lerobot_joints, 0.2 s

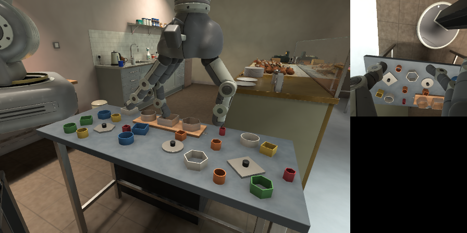R joints 13 10 -38 127 -6 53 172, 319 -301 1143, -1 -1 -100, -46 89 0, 90, tips 0 -62 176, 30 121 161, 0 51 178, -30 121 161. Torso joints 907. Base. Camera 77 -549 1271, 59 71 -38, 77 -64 0
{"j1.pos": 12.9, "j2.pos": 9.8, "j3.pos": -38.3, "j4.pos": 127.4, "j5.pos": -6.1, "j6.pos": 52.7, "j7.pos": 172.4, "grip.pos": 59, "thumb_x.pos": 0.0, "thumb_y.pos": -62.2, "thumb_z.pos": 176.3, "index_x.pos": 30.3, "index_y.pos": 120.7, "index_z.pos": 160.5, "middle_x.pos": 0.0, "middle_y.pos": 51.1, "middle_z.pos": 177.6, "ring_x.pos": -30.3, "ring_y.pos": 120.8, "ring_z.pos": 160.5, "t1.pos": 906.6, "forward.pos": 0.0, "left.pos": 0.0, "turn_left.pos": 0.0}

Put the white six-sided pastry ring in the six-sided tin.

{"j1.pos": 9.4, "j2.pos": 11.2, "j3.pos": -34.9, "j4.pos": 126.6, "j5.pos": -4.7, "j6.pos": 52.2, "j7.pos": 172.1, "grip.pos": 60, "thumb_x.pos": 0.0, "thumb_y.pos": -58.7, "thumb_z.pos": 175.7, "index_x.pos": 30.3, "index_y.pos": 124.9, "index_z.pos": 156.9, "middle_x.pos": 0.0, "middle_y.pos": 55.8, "middle_z.pos": 177.9, "ring_x.pos": -30.3, "ring_y.pos": 124.9, "ring_z.pos": 156.9, "t1.pos": 906.6, "forward.pos": 0.2, "left.pos": 0.0, "turn_left.pos": 0.0}
